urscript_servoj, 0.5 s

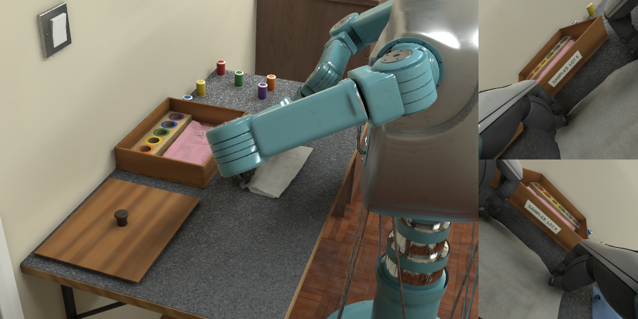R joints 61 34 -94 127 13 -96 98, 392 -104 16, 1 0 -100, 99 -10 1, 0, tips 14 36 125, 17 50 125, 4 51 125. L joints 77 30 -107 121 21 -80 99, 422 73 15, 1 0 -100, -99 10 -1, 0, tips 15 -37 125, 18 -50 125, 5 -47 125. Torso joints 276. Base. Camera -9 1256 845, 30 -80 -53, -93 -36 1
servoj([1.0658, 0.5976, -1.6326, 2.2201, 0.2326, -1.6736, 1.7127]) # right
rq_move(255) # right
set_thumb([0.014, 0.036, 0.125]) # right
set_index([0.017, 0.050, 0.125]) # right
set_middle([0.004, 0.051, 0.125]) # right
servoj([1.3445, 0.5294, -1.8626, 2.1073, 0.3651, -1.4021, 1.7192]) # left
rq_move(255) # left
set_thumb([0.015, -0.037, 0.125]) # left
set_index([0.018, -0.050, 0.125]) # left
set_middle([0.005, -0.047, 0.125]) # left
set_torso([0.276])
set_base([0.000, 0.000, 0.0000])

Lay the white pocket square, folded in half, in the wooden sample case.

servoj([1.0934, 0.5997, -1.5853, 2.2716, 0.2952, -1.7292, 1.6920]) # right
set_thumb([0.017, 0.057, 0.118]) # right
set_index([0.019, 0.037, 0.120]) # right
set_middle([0.005, 0.045, 0.122]) # right
servoj([1.3813, 0.5439, -1.8217, 2.1590, 0.4307, -1.4413, 1.6961]) # left
set_thumb([0.017, -0.058, 0.117]) # left
set_index([0.019, -0.036, 0.119]) # left
set_middle([0.005, -0.043, 0.122]) # left
